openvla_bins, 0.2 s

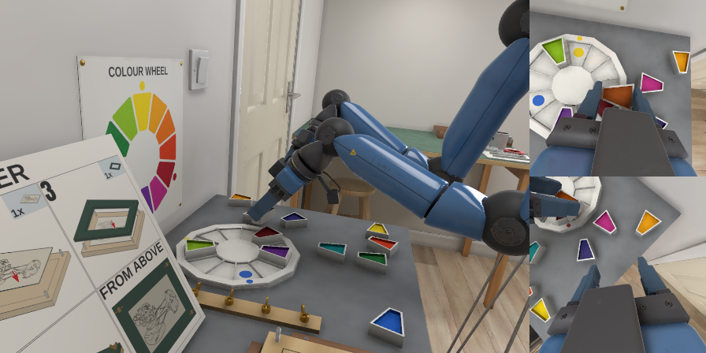R 75 -3 984, -51 85 -9, -60 -29 75, 70. L -8 69 818, -64 64 42, 34 -26 90, 55. Base. Camera 1182, 7 -95 -30

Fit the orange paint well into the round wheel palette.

128 128 128 128 128 128 190 116 128 125 130 100 119 120 128 128 128
